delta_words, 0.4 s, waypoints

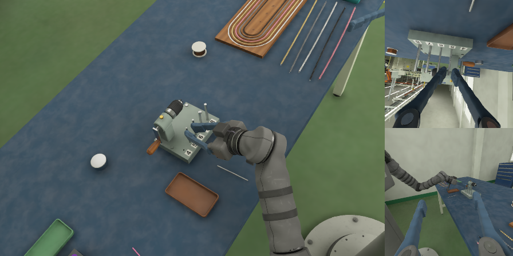R 388 687 677, -81 7 -58, -58 -9 81, 124. L -99 815 515, -72 47 51, -59 -2 -81, 13. Camera 918, -10 83 54, 99 12 0

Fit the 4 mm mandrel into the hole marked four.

R right 0 L right 33 up 18 near 28 tipnear 38 cw 25 tipleft 16 close 3
